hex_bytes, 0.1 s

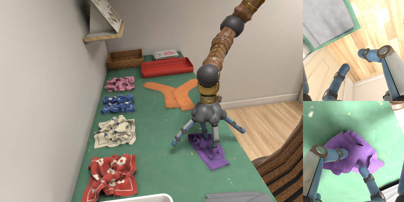R 176 602 625, 2 99 -14, 14 -14 -98, 44, tips 0 -31 178, 146 0 157, 0 32 179, -146 0 157. L 302 375 73, 0 100 0, 92 0 39, 35, tips 0 28 179, 146 0 157, 0 -27 178, -143 0 160. Base. Camera 644, -5 52 85, 99 10 0

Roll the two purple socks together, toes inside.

8018087CF800800800C5F800800800800800800800800800800800800800800800800800800D1A800800800800800800800800800800800800800800800
